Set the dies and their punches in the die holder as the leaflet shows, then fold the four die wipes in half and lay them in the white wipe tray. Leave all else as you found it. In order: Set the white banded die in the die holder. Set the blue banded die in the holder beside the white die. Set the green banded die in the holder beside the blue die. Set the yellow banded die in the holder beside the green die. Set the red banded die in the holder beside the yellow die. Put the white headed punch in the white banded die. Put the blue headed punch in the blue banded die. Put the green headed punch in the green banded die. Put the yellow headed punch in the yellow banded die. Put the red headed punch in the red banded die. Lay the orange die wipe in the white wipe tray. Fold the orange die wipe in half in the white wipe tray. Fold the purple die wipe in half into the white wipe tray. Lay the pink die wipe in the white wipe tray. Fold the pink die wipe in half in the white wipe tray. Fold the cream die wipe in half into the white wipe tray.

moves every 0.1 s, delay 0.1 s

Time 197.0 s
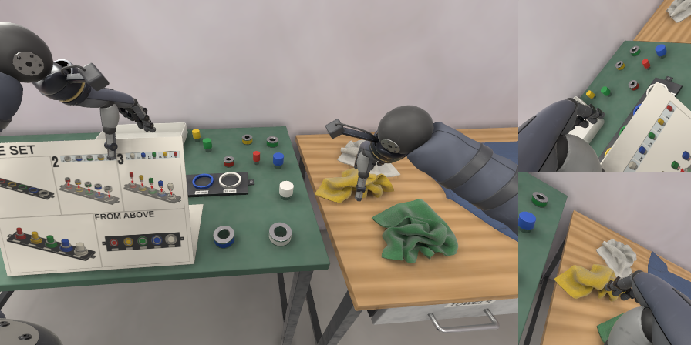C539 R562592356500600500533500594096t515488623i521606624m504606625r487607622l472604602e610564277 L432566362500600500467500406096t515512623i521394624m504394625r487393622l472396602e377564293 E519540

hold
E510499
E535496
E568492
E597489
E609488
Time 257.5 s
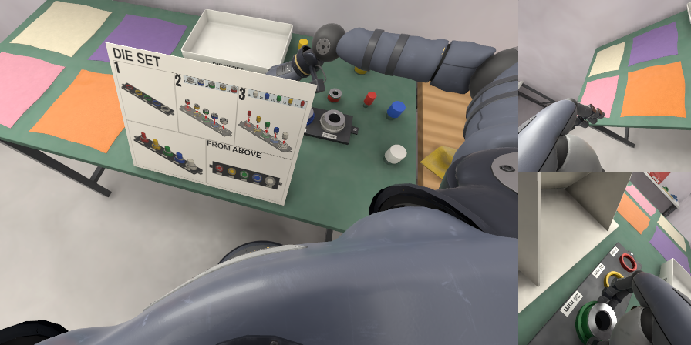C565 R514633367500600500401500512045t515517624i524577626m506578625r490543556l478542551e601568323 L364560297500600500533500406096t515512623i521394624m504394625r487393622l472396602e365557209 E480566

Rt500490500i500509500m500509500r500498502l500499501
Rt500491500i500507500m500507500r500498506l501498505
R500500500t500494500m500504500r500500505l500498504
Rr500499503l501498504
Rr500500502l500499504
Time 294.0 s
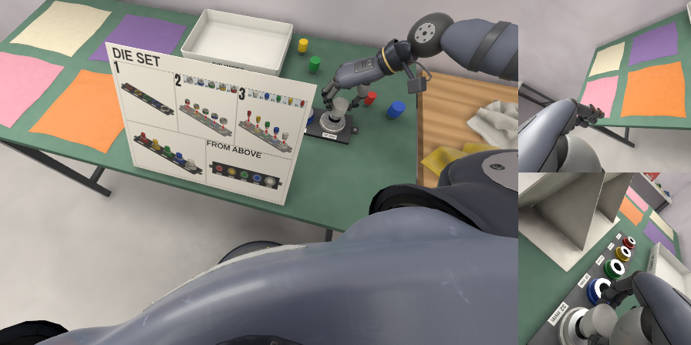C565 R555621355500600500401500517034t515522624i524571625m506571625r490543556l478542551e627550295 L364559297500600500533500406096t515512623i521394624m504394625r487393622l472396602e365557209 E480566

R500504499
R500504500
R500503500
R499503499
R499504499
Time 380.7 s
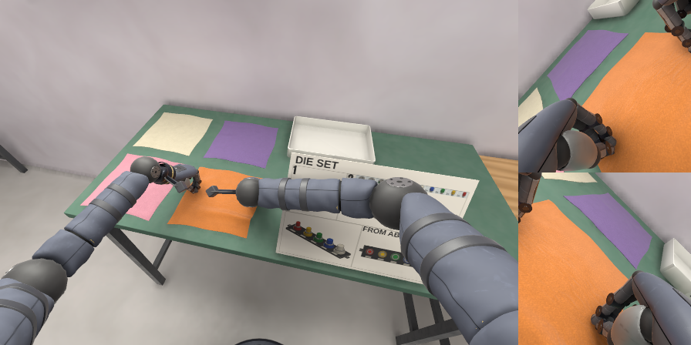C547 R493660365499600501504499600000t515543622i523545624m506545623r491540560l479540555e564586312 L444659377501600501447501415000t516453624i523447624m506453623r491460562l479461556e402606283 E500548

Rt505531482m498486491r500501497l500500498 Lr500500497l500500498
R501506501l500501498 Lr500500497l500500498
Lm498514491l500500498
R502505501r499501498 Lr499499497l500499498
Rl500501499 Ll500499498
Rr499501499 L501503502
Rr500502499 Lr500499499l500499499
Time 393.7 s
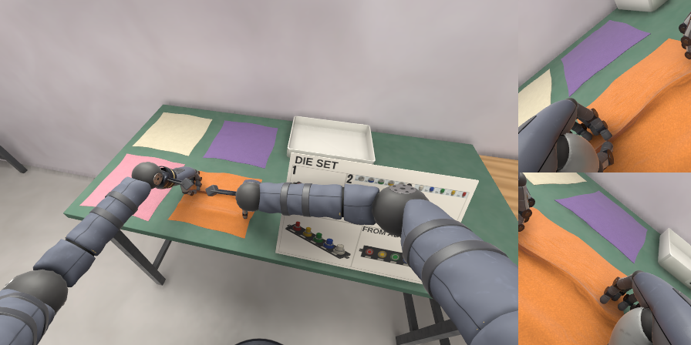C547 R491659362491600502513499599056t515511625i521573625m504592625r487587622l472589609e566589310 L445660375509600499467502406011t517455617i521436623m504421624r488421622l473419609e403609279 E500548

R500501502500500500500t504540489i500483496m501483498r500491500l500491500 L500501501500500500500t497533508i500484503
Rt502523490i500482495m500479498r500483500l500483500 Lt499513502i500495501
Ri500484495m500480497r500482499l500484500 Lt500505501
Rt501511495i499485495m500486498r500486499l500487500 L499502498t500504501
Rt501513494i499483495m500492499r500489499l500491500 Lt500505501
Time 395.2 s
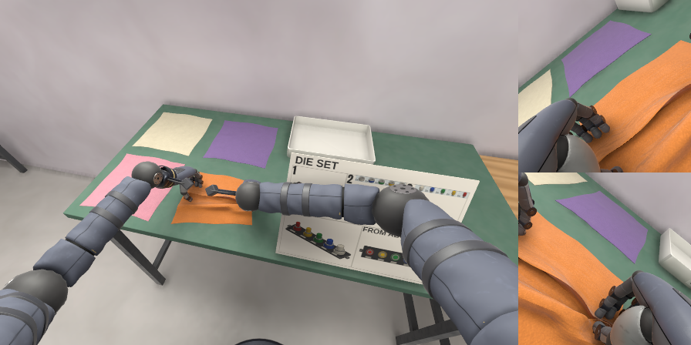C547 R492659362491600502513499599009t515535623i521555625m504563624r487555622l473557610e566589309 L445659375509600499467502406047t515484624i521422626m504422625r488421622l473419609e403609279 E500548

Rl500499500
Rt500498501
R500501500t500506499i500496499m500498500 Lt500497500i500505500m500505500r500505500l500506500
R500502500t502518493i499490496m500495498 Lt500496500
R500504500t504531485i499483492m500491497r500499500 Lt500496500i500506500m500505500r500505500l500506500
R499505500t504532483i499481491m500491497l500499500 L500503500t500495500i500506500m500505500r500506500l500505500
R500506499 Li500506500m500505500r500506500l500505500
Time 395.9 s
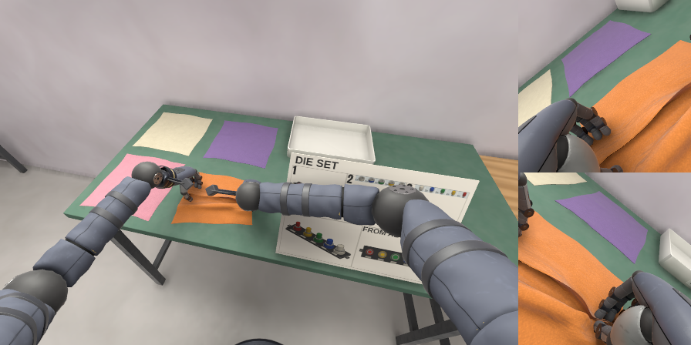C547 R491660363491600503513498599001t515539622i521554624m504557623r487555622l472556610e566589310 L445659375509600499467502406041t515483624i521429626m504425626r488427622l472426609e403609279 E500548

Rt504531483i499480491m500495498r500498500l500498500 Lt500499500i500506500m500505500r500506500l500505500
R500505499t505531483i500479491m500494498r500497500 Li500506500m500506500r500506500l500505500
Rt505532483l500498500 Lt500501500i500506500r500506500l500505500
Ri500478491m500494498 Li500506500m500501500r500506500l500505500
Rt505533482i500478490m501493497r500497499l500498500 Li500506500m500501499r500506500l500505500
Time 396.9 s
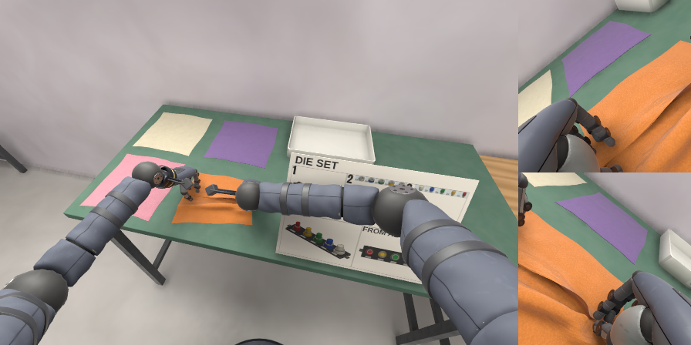C547 R491659363491600503513498599000t516539623i522552626m505556623r487551621l472552610e566589309 L445659375509600499467503406030t515482624i521447626m504428625r488446622l472442609e403609279 E500548

R501505498i497477489l500498500 Lt500492499r500499499l501500500
Rm500492497r500498500 Lt501477495i499510496m500506499r500496499
Rt504537480i497476488r500498500 Lt503463488i498517491m500510497r500496500l500499500
Ri497475488m500491496l501499499 Lt504462485i498519490m500513496r500499500l500501500
L499503499m500512497r500503500l500503500
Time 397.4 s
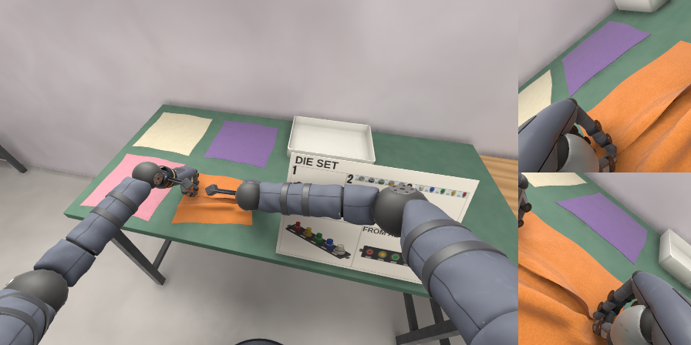C547 R491659362491600503513498599000t516539624i521553626m505555624r487549622l472550609e566589309 L445660375509600499467502406001t514461620i521455623m504436623r488445622l473443609e403609279 E500548

Lt505476489i497518491m500507499r500504500l500504500
Lt506477490i497519490m500505500r500506500l500505500
R500500501500500500500r500499500 L500500501500500500500t503509506i500498501m500496504r500501500l500502500
L500501500t504508506i501495502m500499503l500504500
Lt504506505m500501502l500503500
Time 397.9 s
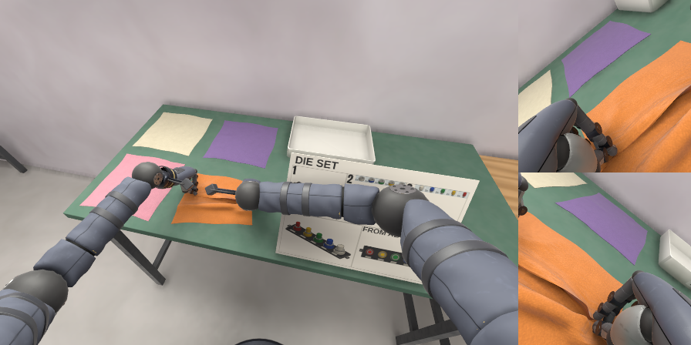C547 R491659363491600503513498599000t516539624i521552626m505555624r487548622l473550609e566589309 L445659375509600500466503406000t510457621i521456624m504441624r488447622l472448609e403609279 E500548

Lt505501503i500498501m500503501
Lm500504501
Lt504501502m500505500
L500502499t504500502m500501500
R500500500 L500501499t504499502
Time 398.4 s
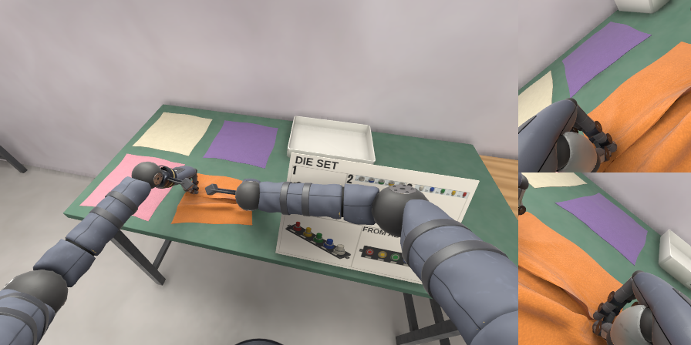C547 R491659363491600503513498599000t516539624i521552626m505555624r487548622l473550609e566589309 L445659375509600500467503406000t511454623i521453624m504443626r488446622l472451609e403609279 E500548

R500498500 L499498499
R500494500 L500494499t505495498i499505498m500505499r500502499
R500492500 L500491500t505493496i499507497m500506498
R500492500 L500491501t505499498i500502499m500504498r500500499l500497500
R500493499 L500492500t505505500i500492502m501502499r500497500l500495500
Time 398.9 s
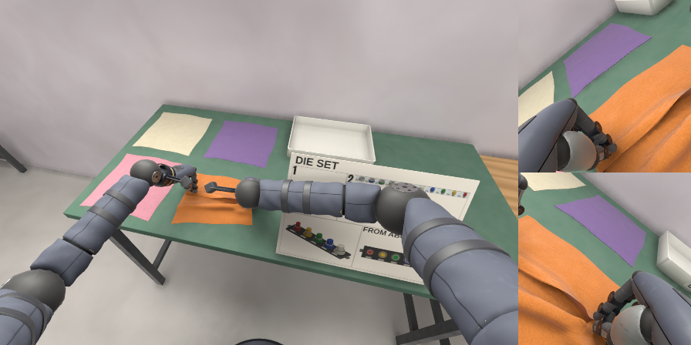C547 R491656362491600503513498599000t516539624i521553626m505555624r487548622l473550609e567588310 L445656375509600500467503406000t510454623i521455624m503444626r488448621l472450609e402608279 E500548

R500494500 L500495500t505513501i501487501m500495499r500491501l500488500
R500495500 L500498500t505510502i501489501m500498500r500494501l500491500
R500496500 L500498500t504515502i501485501m500491500r500491500l500490500
R500496500 L500498500t501505500i500492500m500497500r500497500
R500495500 L500498500t500511500i499487500m500489500r500490500l500491500
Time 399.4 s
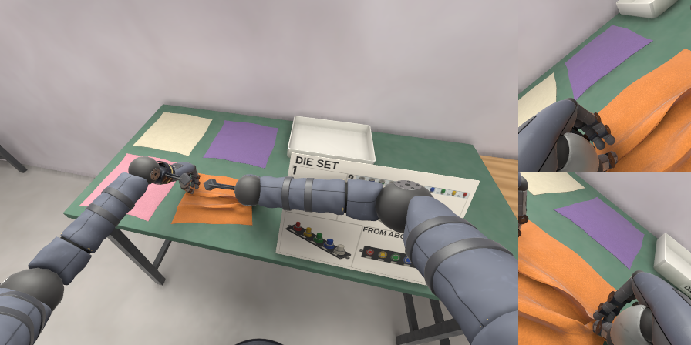C547 R491653362491600503513498599000t516539624i521553626m505555624r487548622l473550609e567587310 L445654375509600500467503406015t515468624i522439626m504438625r488438621l472437609e402608279 E500548

R500495500 L500498500t500504500i499496500m500497500r500496500l500495500
R500495500 L500498500t500511500i500489500m500489500r500490500l500489500
R500496500 L500498500t500504500i500496500m500496500r500496500l500495500
R500496500 Lt500512500i500489500m500489500r500488500l500488500
R500496500 L500498500t500504500i500497500m500497500r500496500l500496500
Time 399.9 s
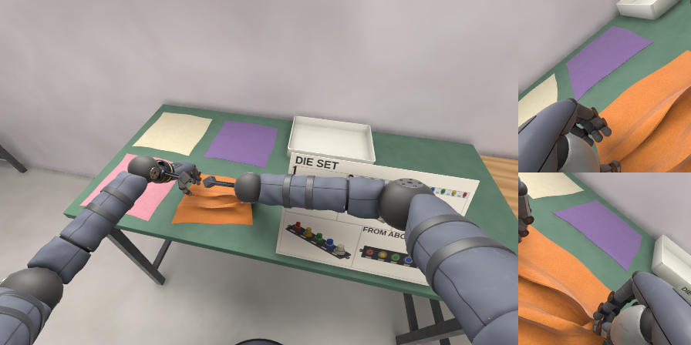C547 R491651362491600503513498599000t516539624i521553626m505555624r487548622l473550609e568586310 L445653375509600500467503406036t515478624i521428625m504427625r487427622l472425609e401608279 E500548

R500495500 L500498500t500511500i500490500m500490500r500489500l501491500
R500495499 L500498500t500503500i500497500m500497500r500497500l501497500
R500496499 L500498500t500511500i500489500m500489500r500489500l500489500
R500497500 Lt500503500i500496500m500497500r500497500l500496500
R501497500 L500499500t500510500i500490500m500490500r500490500l500492498
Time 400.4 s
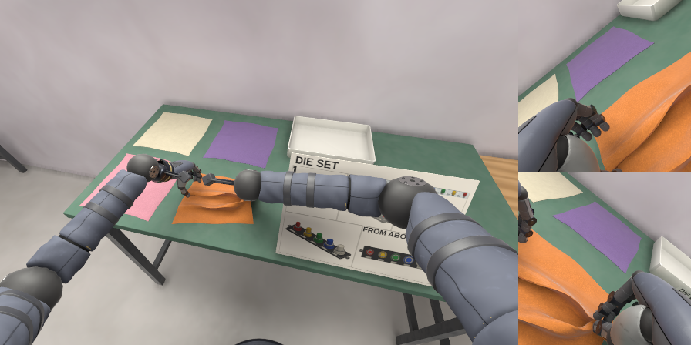C547 R491648362491600503513498599000t516539624i521553626m505555624r487548622l473550609e568585311 L445652375509600500467503406059t515490624i521416626m504416625r487415622l472412610e401607279 E500548

Ll500496498
hold
hold
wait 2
R500501500 L501500499t500498500r500502500l500497499
R500502500 L501501499t501492500i500503500m500502500r500506500l500501500
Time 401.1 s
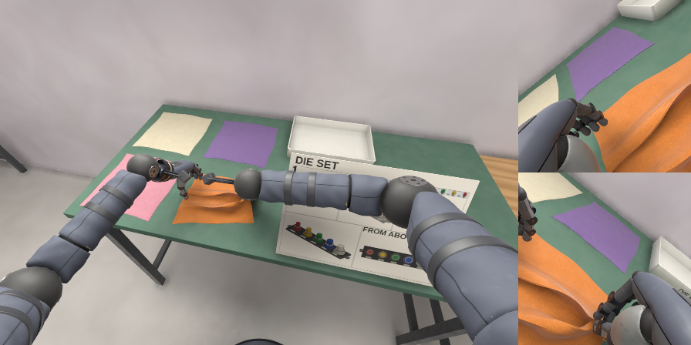C547 R491648362491600503513498599000t516539624i521553626m505555624r487548622l473550609e569585311 L445652375509600500467503406072t515497624i521410626m504409625r487409622l473411609e401607279 E500548

R500505500500499499500e498498501 L500502498500501501500t500495500i500504500m500505500r500504500
R501508500 L500503498500502501500t500496500i500508500r500504500l499503500
R501508500501499499500 L500503498t500496500i500504500m500505500r500505500l499500499
R501508499501498498500 L500504498501501501500t500496500i500504500m500505500l499503499
R501509499 L500504498501501501500t500496500i500505500m500505500r500505500l499503498
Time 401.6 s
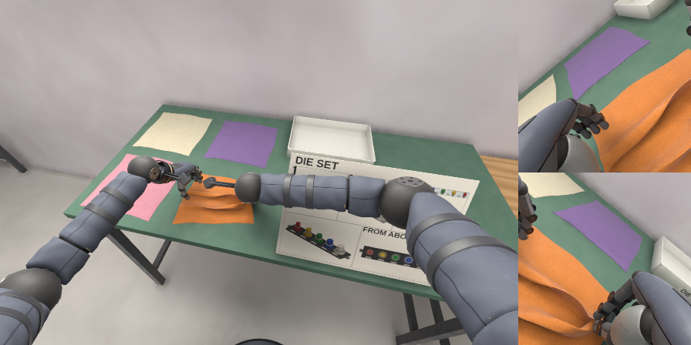C547 R492652362493600504510497599000t516539624i521553626m505555624r487548622l473550609e568586311 L445654374508600500465503407057t515489624i521416626m504416625r487417622l473417611e401608279 E500548

R501511499 L500505498500501500500t500496500m500505500r500505500l499501499
R500512500 L500507498500501500500t500496500i500504500m500505500l500490498
R500511500 L501508499t500490499i500504499l500499500
R501509500 L500507500t500499500i500501500l500503500
R501506500 L500504500
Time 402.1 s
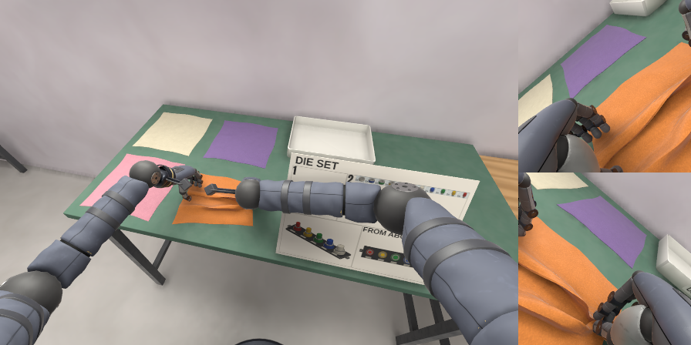C547 R492658362493600504510497599000t516539624i521553626m505555624r487548622l473550609e567588309 L445657374507600500463503407043t515481624i521423625m504422625r487422622l472417609e401609278 E500548

L500502500
hold
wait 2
R500501500
R500502500 L500501500
R500503500
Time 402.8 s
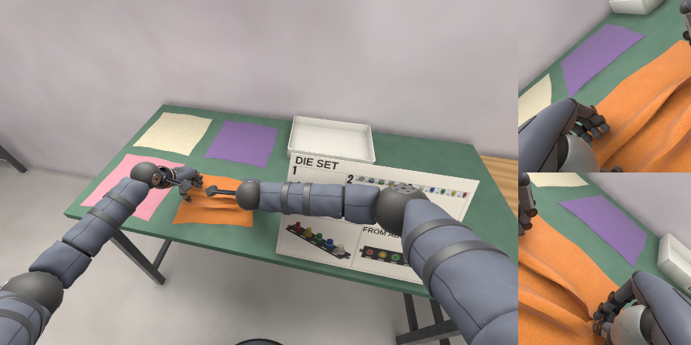C547 R492658362493600504510497599000t516539624i521553626m505555624r487548622l473550609e566589309 L445658374507600500463503407047t515484624i521422626m504422625r487422622l472419610e402609278 E500548

R500504500
R500504500 L501501500
L501502500
hold
R501503500
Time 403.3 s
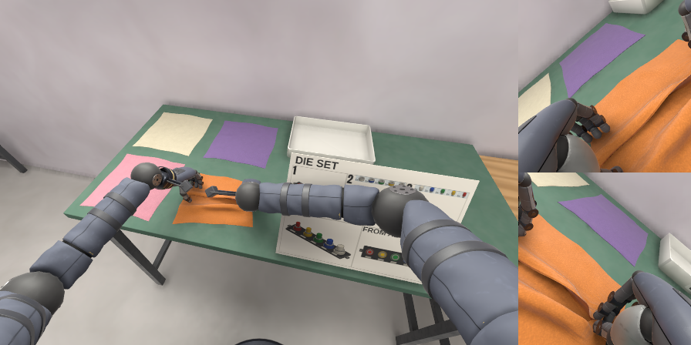C547 R492659363493600504510497599000t516539624i521553626m505555624r487548622l473550609e566589309 L445659374507600500463503407047t515484624i521422626m504422625r487422622l472419610e402609278 E500548

R501502500t504533483i498478490m500494497r500501500l499501501 L500501500
R501500500t502516493i499494497m499501499r500508500l498507501
R501499500t500495500i500508499m499509501r500515500l499513501 L500501501
R501499500t500487500i500514499m499512501r500518500l500517500 L500501501
R501498500t500484501i500515499m500511501l501511500 L500502500
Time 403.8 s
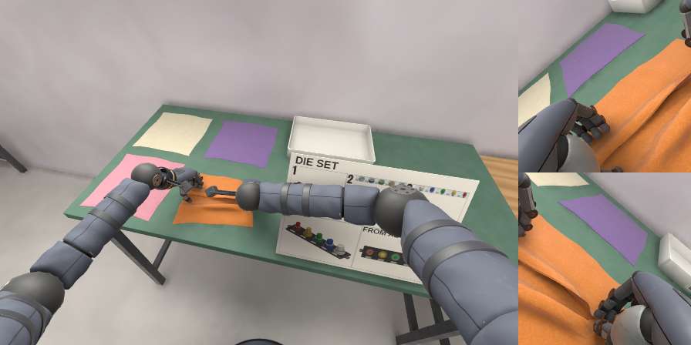C547 R492659362493600504510497599009t516537623i521559625m504562625r487561622l471561610e566589309 L445659374507600500463503407048t515485624i521422626m504422625r487422622l472419610e402609278 E500548

Ri500510500m500506501l501507499
Rt500496500i500503500m500502500l501504499 Lt499499500
Ri500499500
R499501500t500494500i500506500m500507500r500508500l500509500 L500503500t499509500i500492500m500491500r500491500l500492500
R499503500t500488500i500512500m500512500r500511500l500513500 Lt499511500i500491500m500490500l501493500
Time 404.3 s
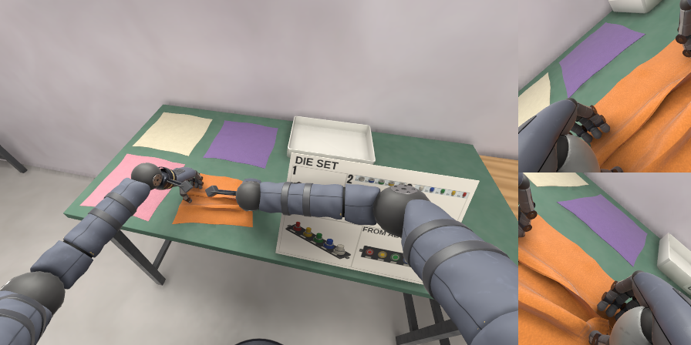C547 R492658362493600504510497599029t515525624i521569625m504569625r487569622l473571609e566589309 L445659374507600500463503407049t515485624i521421626m504421625r487420622l472417610e402609278 E500548

R500504501r500511500 Lt499512500
R500504501r500507499 Lt500512500l501498499
R499504500t500496500l500502500 Lt500512499
R499505499 L499503498
Rt500496501r500501500 Lt500508499
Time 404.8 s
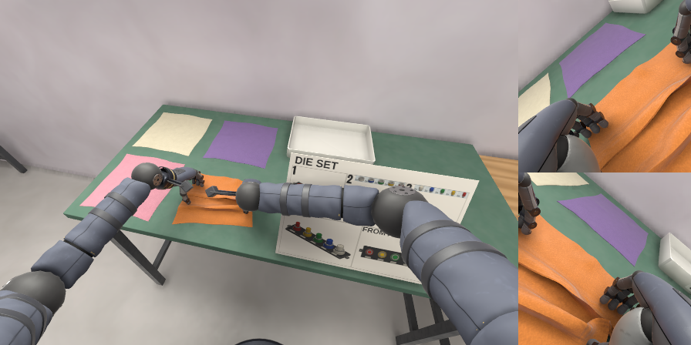C547 R492659363493600504510497599049t515516624i521580625m504579625r487580621l472582609e566590309 L445659374507600500463503407067t515496624i521413626m504413625r487413622l473411609e402609278 E500548

R500504499m500501500
Rt500487501i500507500m501509500r500508500l500507500 Lt500515499i500490500m500490500r500490500l500494498
Rt500481500i500512500m500513500r500512500l500509499 Lt500516498
Rt500479499m500511500 L499503499t500516498l500494498
Rt500478498m500505500 Ll500496498
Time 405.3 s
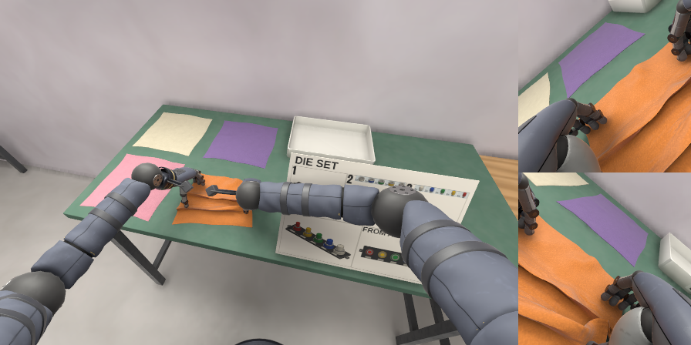C547 R492659363493600504510497599066t515509625i521590626m504591625r487591621l472591608e566589309 L445659374507600500463503407090t515510623i521404626m504406625r487404622l473405607e402609278 E500548

Rt500480498 L500502499t500503499
Rt500485498 L500502500t500497501m501500500r500502500l500501500
Rt500494499r500497500 Lt500486503i500503500m500503500r500506500l499503501
Rt500510501i500496500m500498500r500494500l500497501 L500503500t500477504i500508501m500505500
R500504498t500524501i500491500m500495500 Lt500476504i499509501m500506500
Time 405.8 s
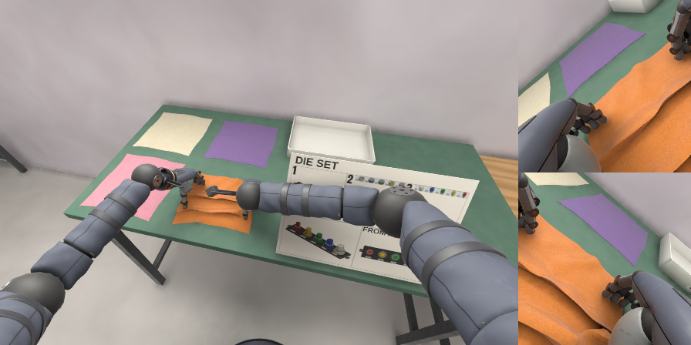C547 R492660363493600504510497599082t515494624i521591625m504592625r487590621l472591608e566590309 L445660374507600501463503407087t515508624i521406626m504405625r487408622l473410609e402609278 E500548

Rt501534500i500486500m500492500 Lt500480503r500502500l499498500
R500505501m500493500r500498500l500498500 Lt501487501i500501500r500502500l500498500
R501506503500500499500t501521499m500494500r500496500l500496500 Lt501493500i500498499r500503500
R502505504t501511499i500501500m500499500r500498501l500498500 L501503504t501496500i500496499m500498500r500501500l500499500
R503502505t501497501i500511501m500507500r500506501l500506499 L501500504t500502500i500491500m500492501r500493500l499493497
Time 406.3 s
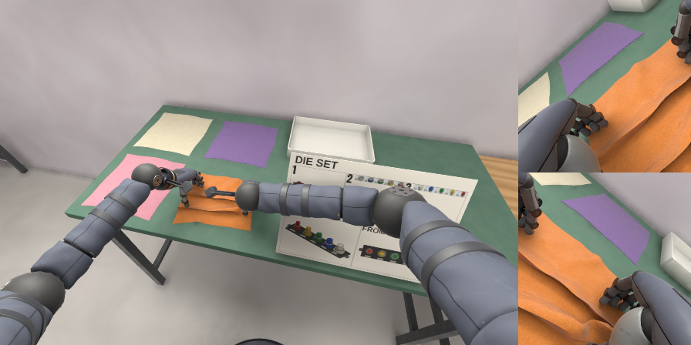C547 R491659362493600502509498600052t515513625i521578625m504583625r487584621l472585609e566590310 L445659374507600500463502407076t515501625i521410626m504411625r487411622l473410609e402609279 E500548

R503499504t500483500i500517501m500516500r500516500l500511497 L501497503t500509499i500487499m500485500r500485500l500490496
R502498502t499479499i500518500m500517500r500517499l500512496 L500496501t500511498i500487498m500485500l499487494
R500498500t499479497l500509496 Lt500509498r500491499
R500498499i500508499m500505500 L500498499r500495499
Rt500496499
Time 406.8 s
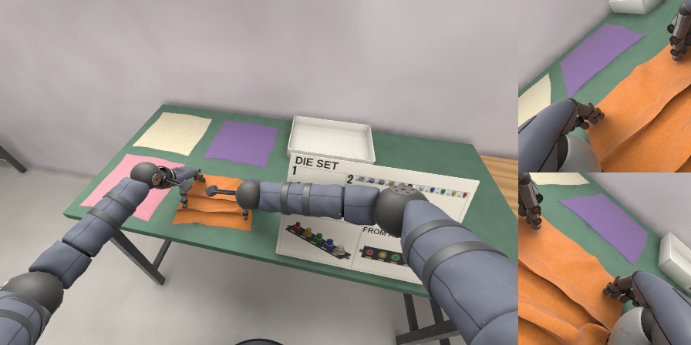C547 R492658362494600503510498600095t515490623i521599626m504602625r487602621l472601604e566589309 L445658374507600500463503407096t515512623i521395624m504394625r487395621l471396602e402609278 E500548

Rt500501501 Lr500498500
hold
L500500500
hold
hold
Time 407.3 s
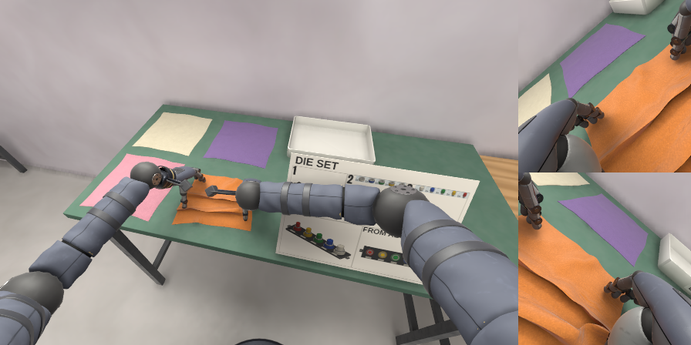C547 R492658362494600503510497600096t515491624i521602625m504602625r487602621l472602604e566589309 L445658374507600500463503407096t515513623i521395624m504394625r487393621l471396602e402609278 E500548

R500497500 L500497500
R500494500 L500495500
R500489500 L500490500
R500485499t500501500i500499500r500499500l500499501 L500486499t500499500i500503501r500503500l501502501
R500488499t500506501i500498500m500499500 L500488498t500498501i500501501m500502500r500502500l501501501
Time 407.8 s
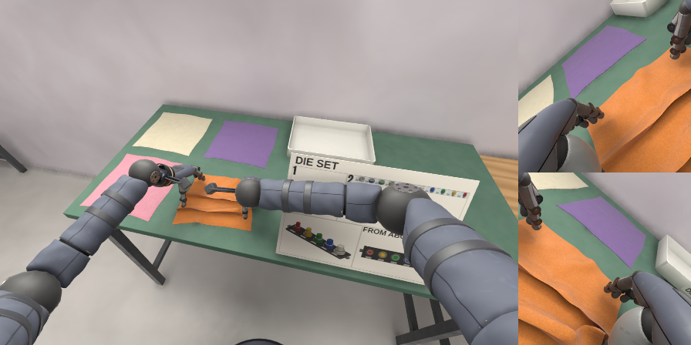C547 R492654362494600503510497599095t515492624i521601626m504602625r487602621l472601604e567588310 L445654374507600500463503407096t515512623i521395624m504394625r487394621l472396602e400608278 E500548

R500494498t500503500i500498500m500497500r500497500l500498501 L499493496t500496501i500504501m500504500r500504500l500502501
R500497499t500507501i500497500m500498500 L499497495m500505500l500502501
Rt500515502i500492501m500495500r500496500l500497501 L499499495t500494501i500504500r500504500l500503501
R499499499t500502500i500499500m500499500 L499500494m500504500r500504500l500501501
Rt500510501i500495501m500496500r500496500l500497501 L499500494t500495501m500505500r500505500l500502501
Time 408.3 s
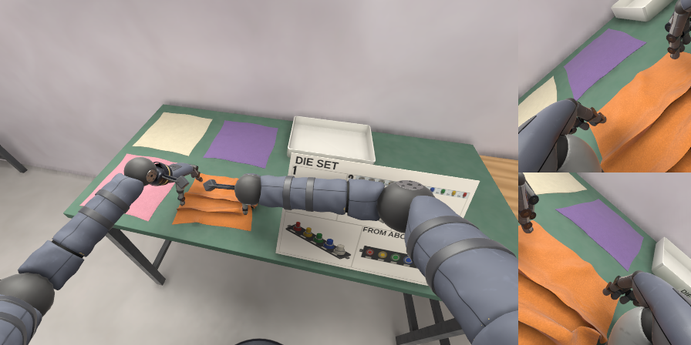C547 R492652362494600503510497599077t515505626i521595626m504598625r487598621l472597606e568587310 L445652371507600500463503407089t515506624i520404627m504399625r487399621l473402606e398608276 E500548

Rt500494498i500500499m500497500 L499500494t500497500m500505500r500504500
R500500499t500504500i500497500r500496500l500498502 L499500495t500496500i501500498m500505500r500505500l500503501
Rt500495499i500502499m500497500 L499500495i501502498m500504500
R500500499t500503500i500499500r500496500l501497502 L498500494t500497501i500495499m500501500r500502500
R500500499t501515500i500492501m500495500 L498500494t501482501i500502501m500506500r500503500l500502501
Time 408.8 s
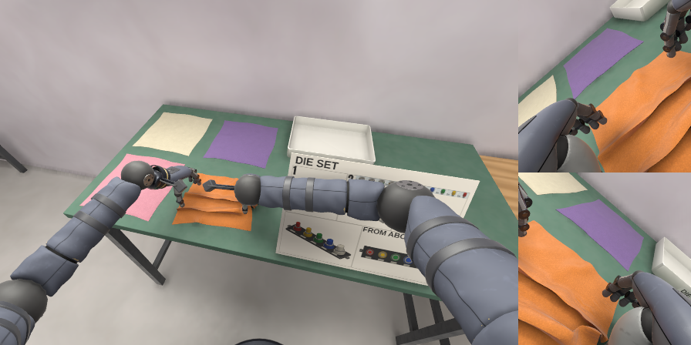C547 R492652361494600503510497600076t515503625i521594626m504594625r487593621l472595607e568587310 L444652368507600500463503407080t515501625i521405626m504406625r488406621l473405607e396608274 E500548

R500500499t500501499i500496500m500495500r500496500l501496502 L499500494t500496500i500504500m500505500r500505500l500505502
R500500499t500498499 L499500494t500501499m500505500r500505500
R500500499t499495499i500500499m500496500r500496500l500497501 L499500494t499504499i500501498m500505500r500505500l500506502
R500500499i500498500 L499500495t500499499i500504498m500505500r500505500
R500500499t500507500i500499500r500496500l500497500 L499500495t500497500i500508499m500505500r500505500l500505500
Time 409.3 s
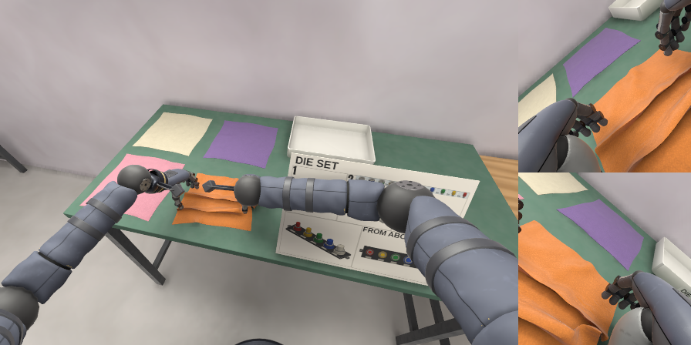C547 R492652361494600503510497600067t515506624i521589626m504587625r488588621l473590609e568587310 L443652365507600500463503407068t515495625i521409626m504413625r488412621l472412609e395608271 E500548

R500500499t500502500i500498500m500497500l500498500 L499500494t500497500i500508500m500504500r500505500
R500501499t500507500i500497500m500498500r500496500l500497500 L499500494t500496500i500505500m500505500r500505500l500504500
Rt501518498i500490499m500494499 L499500494i500505500r500504500l500503500
R500501499t500503500i500496500m500496500r500496500l500496500 L499500494t500493500i500505500m500505500r500505500l500505500
Rt500499500i500500499m500499500 L499500495t500496500i500505500m500504500r500504500
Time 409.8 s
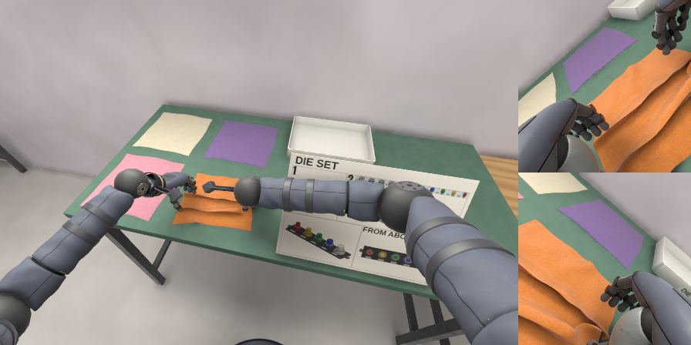C547 R492652361494600503510497600046t516521624i521581625m504582625r488583621l473585609e568587310 L443652362507600500463503407054t515489625i521420625m504420625r488420621l473418609e393608268 E500548

Ri500499500m500497501r500497500l500497500 L498501495t500496500i500505500m500505500r500505500l500504500
R500502499i500497500 L498503495t500496500i500504500l500503500
R500504498m500497500 L499505495t500496500
R500509498 L500510497t500495500
R500514499 L500514499t500494499i500504499m500502499
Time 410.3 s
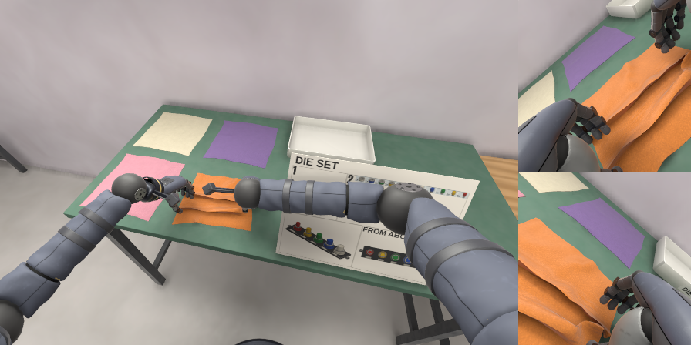C547 R492655360494600503510498600050t515514624i521579625m504579625r488580621l473582609e568589309 L442655359507600500463503407043t515483625i521425625m504425625r488424621l472423609e392608266 E500548

R500512500 L501512499t500498500i501500500m500501500
R500507501 L500508500i500499500
R500503500
hold
hold
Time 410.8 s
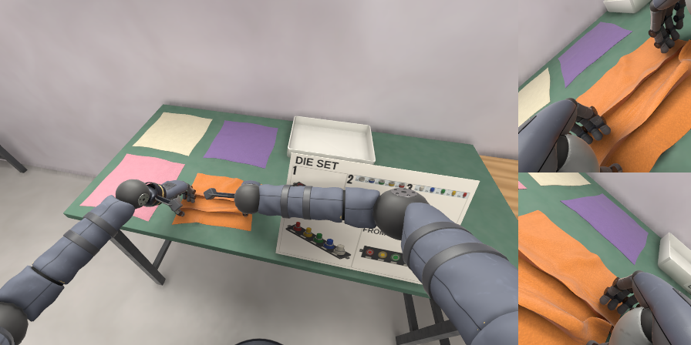C547 R491658360494600503510497600050t515514624i521579625m504579625r488580621l473582609e567590308 L442658359507600500463503407040t515481625i521425625m504426625r488424621l472423609e393609266 E500548

R501501500 L500500500
R500503500 L500501500
R500504500 L500502500
R500504500 L500502500
R500505500t500501500 L500502500
hold
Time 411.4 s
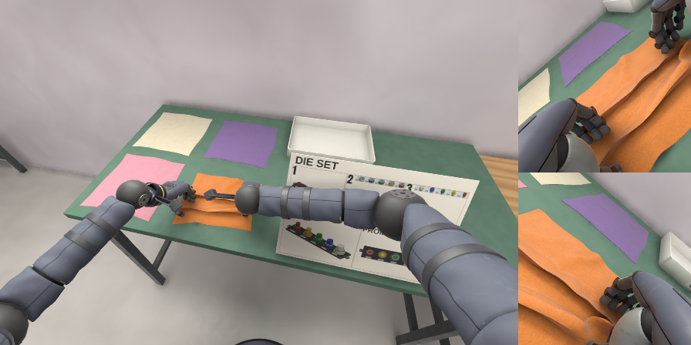C547 R491659360494600503510497600050t515514624i521579625m504579625r488580621l473582609e566591308 L442659360507600500463503407040t515481625i521425625m504426625r488424621l472423609e393609266 E500548

L501502500
L501503500
Rt501501501
hold
Lt501501500
L500503501
Lt502501500
R500501501500500500500
Rt502501500
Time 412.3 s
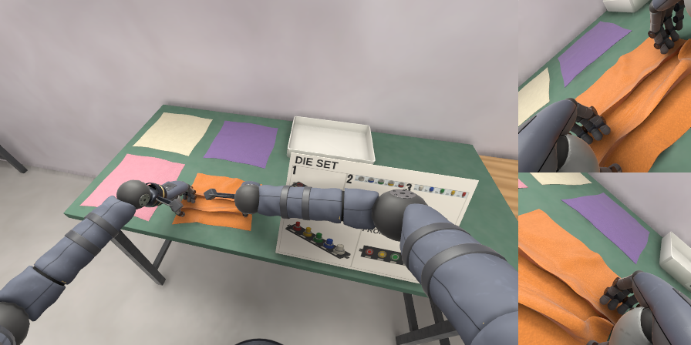C547 R491659360493600502509498600049t514515625i521579625m504579625r488580621l473582609e566591309 L442659360507600500463503407040t514481624i521425625m504426625r488424621l472423609e393609266 E500548

Rt502500500
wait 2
R500500501500500500500
hold
Rt501501499
Rt500500499
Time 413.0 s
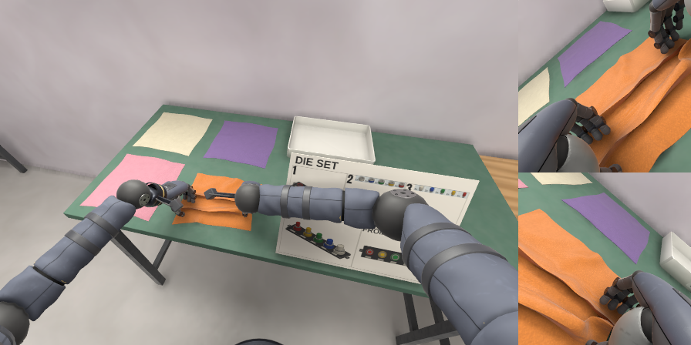C547 R491659360493600502509498600049t516515624i521579625m504579625r488580621l473582609e567591308 L442659360507600500463503407041t515481624i521425625m504426625r488424621l472423609e393609266 E500548

Rt499500500
R500501500t499498500i500501500m500501500r500501500l500501500 Lt502501501m500499500l500499500
R500504499501500500500
R500505498t499496500i500503500m500504500r500503500l500503500 L500503499t502503501i500498500m500497500r500498500l500498500
Ri500503500 L500503498
R501505498t500492500i500504500m500506500r500504500l500504500 Lt502505500i500497500m500497500r500497500l500497500
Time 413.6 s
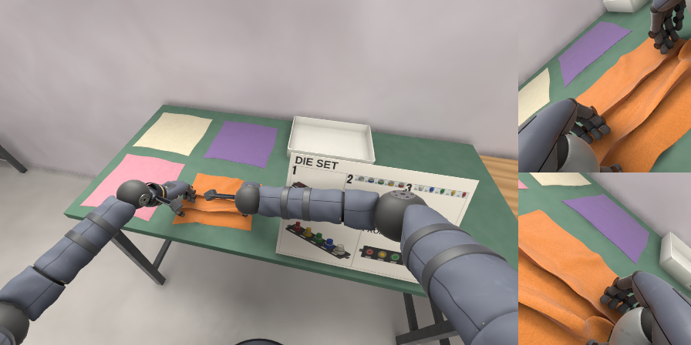C547 R491659360493600503509497600051t515515624i521582625m504581625r488582621l473585609e566591308 L442659360507600500463503407042t515481625i521424625m504423625r488423621l472421609e393609266 E500548

R500505498t500491500i500503500m500506500 Lt502507500
R500505497t499487500i500504500m500507500r500504500l500504500 L500503498t502509500i500497500m500497500r500497500l500497500
R500505496t499486500m500506500 L500503497t502509500
R500505495t499482500i500504500m500507500r500504500 Lt502511500i500497500m500497500r500497500l500497500
Rt499481500i500503500l500502499 L499503497t502511500
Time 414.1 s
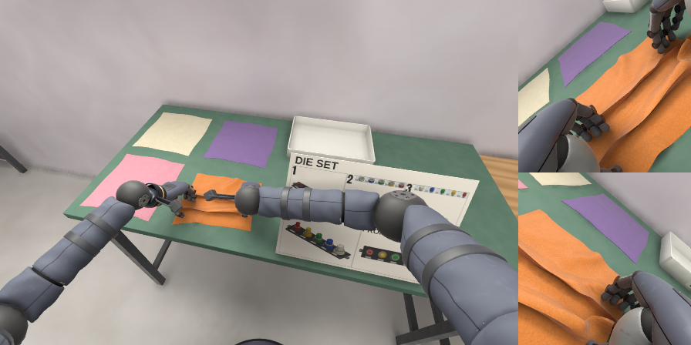C547 R491659360493600503510497600060t515513624i521587625m504590625r487587621l472590609e567592308 L442659359507600501463503407049t515484624i521420625m504420625r488420621l472418609e393609265 E500548

R499505495t499479499i500504500m500502500r500504500l500503499 Lt502512500i500497500m500497500r500497500l500497500
R499505494t499479498i500503500r500503500 L499503497t501512500
R499506494t499479497i500505500m500501500r500505500l500505498 Lt500513500i500497500m500497500r500497500l500498500
R499505495t500483497 L499503497l500498500
R499505495t500484496i500505500m500504500r500505500l500504498 L499503497t500512499i500497500m500497500r500497500l500497500
